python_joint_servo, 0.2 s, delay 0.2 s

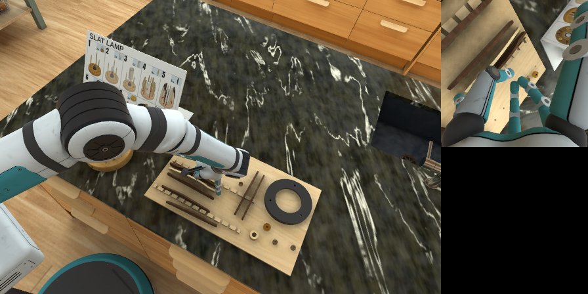R joints 24 64 79 42 56 -64, 640 -106 82, 8 57 -82, 98 12 18, 13, tips 0 -14 147, 112 -36 129, 8 12 147, -8 12 147, -110 -35 132. Torso joints 913. Base. Camera 267 -444 954, 45 32 -83, 66 -75 7
arm.servo_j([0.419, 1.123, 1.370, 0.727, 0.978, -1.111])
arm.gripper.move(0.013)
arm.move_thumb(0.000, -0.014, 0.147)
arm.move_index(0.112, -0.036, 0.129)
arm.move_middle(0.008, 0.012, 0.147)
arm.move_ring(-0.008, 0.012, 0.147)
arm.move_little(-0.110, -0.035, 0.132)
torso.move(0.913)
base.move(0.000, 0.000, 0.000)

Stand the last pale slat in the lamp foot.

arm.servo_j([0.402, 1.112, 1.399, 0.744, 0.956, -1.117])
arm.move_index(0.113, -0.036, 0.129)
arm.move_ring(-0.009, 0.012, 0.147)
arm.move_little(-0.113, -0.036, 0.129)
